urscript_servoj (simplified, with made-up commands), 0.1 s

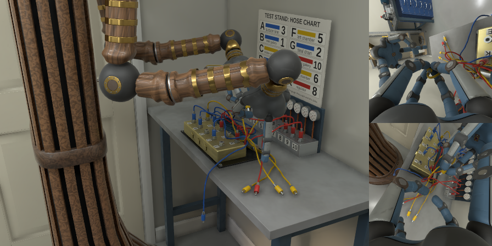R joints 14 -13 21 115 51 -112 -4, 412 -284 1059, 20 68 -70, 96 -27 0, 17, tips 0 -18 163, 140 0 163, 0 18 163, -140 0 162. L joints -29 1 4 97 55 -86 -32, 439 -190 1069, -23 -80 -56, -58 57 -58, 9, tips 0 13 178, 15 0 179, 0 -15 178, -14 0 178. Torso joints 678. Camera -202 -1204 1485, 35 86 -38, 92 -39 -3
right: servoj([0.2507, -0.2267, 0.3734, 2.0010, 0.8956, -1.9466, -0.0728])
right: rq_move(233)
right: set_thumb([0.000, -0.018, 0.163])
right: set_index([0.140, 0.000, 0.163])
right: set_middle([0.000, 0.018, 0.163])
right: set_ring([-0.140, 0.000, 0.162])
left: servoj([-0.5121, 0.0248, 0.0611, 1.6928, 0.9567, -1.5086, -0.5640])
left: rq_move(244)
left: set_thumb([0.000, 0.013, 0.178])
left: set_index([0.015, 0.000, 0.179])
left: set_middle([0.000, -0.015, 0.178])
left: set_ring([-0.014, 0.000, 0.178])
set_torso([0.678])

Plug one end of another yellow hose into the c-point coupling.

right: servoj([0.2552, -0.2145, 0.3865, 2.0036, 0.8957, -1.9743, -0.0737])
right: rq_move(231)
right: set_index([0.145, 0.000, 0.159])
right: set_middle([0.000, 0.019, 0.162])
right: set_ring([-0.146, 0.000, 0.158])
left: servoj([-0.5120, 0.0245, 0.0613, 1.6936, 0.9563, -1.5093, -0.5638])
left: rq_move(255)
left: set_thumb([0.000, -0.008, 0.165])
left: set_index([-0.017, 0.000, 0.156])
left: set_middle([0.002, 0.015, 0.157])
left: set_ring([0.016, 0.000, 0.158])
